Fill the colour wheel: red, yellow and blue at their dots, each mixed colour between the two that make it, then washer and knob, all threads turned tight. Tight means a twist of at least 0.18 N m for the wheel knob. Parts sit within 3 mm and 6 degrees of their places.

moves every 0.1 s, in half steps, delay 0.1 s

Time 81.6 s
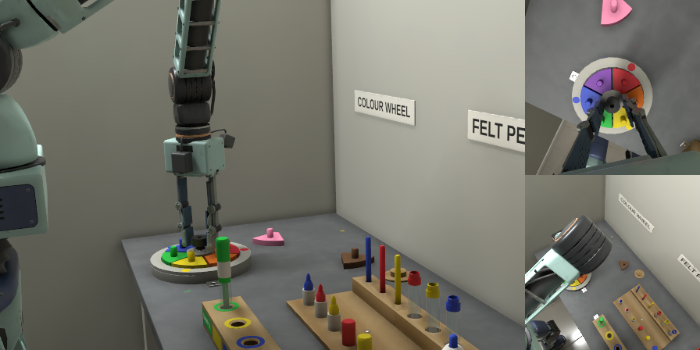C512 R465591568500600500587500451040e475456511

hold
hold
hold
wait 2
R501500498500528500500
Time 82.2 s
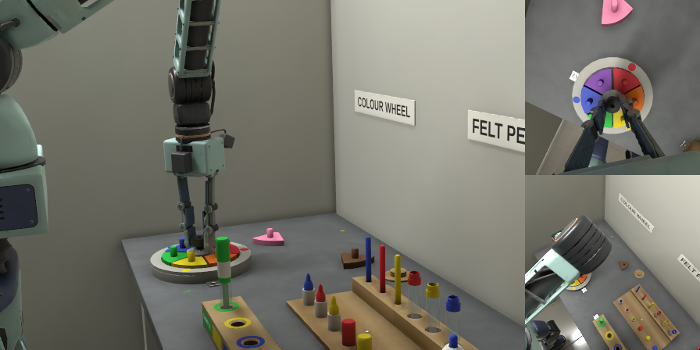C512 R465592568500600500587500451029e475456511

R501500498500558500500
R500500500500582500500
R500500500500602500500
R500500500500610500500
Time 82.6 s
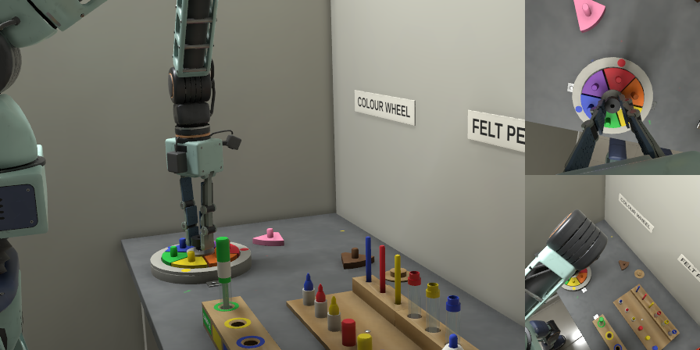C512 R465592568500600500563500422029e473453514

R500500500500610500500
R500500500499608502500
R500500500499608502500
R500500500500610500500
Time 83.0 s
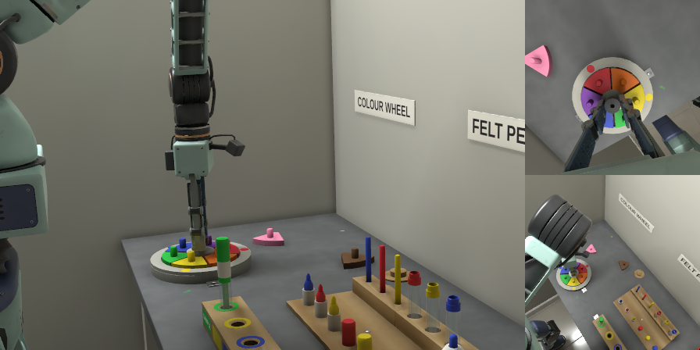C512 R465592568500600500486500401029e467448520

R500500500500610500500
R500500500500608500500
R500500500498608499500
R500500500499608502500
